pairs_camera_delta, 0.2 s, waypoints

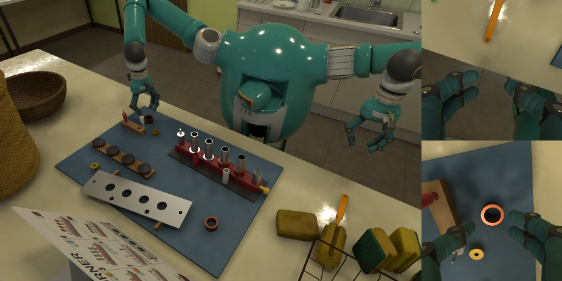R -253 -122 1036, 0 74 68, 65 -51 56, 41, tips 0 -30 145, 12 28 146, -12 29 146. L 426 8 739, -3 74 67, -96 -21 19, 32, tips 0 25 145, 12 -24 147, -12 -24 147. Base. Camera 683, 2 -74 -67

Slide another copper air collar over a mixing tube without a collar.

R: position x=+0 y=+0 z=+0 rotation rx=+0.0 ry=-0.1 rz=+0.1 grip=+1 thumb thumb_x=+0 thumb_y=+0 thumb_z=+0 index index_x=+0 index_y=+0 index_z=+0 middle middle_x=+0 middle_y=+0 middle_z=+0 | L: position x=+0 y=+0 z=+0 grip=+1 thumb thumb_x=+0 thumb_y=+0 thumb_z=+0 index index_x=+0 index_y=+0 index_z=+0 middle middle_x=+0 middle_y=+0 middle_z=+0 | base forward=+0 left=+0 turn_left=+0.0
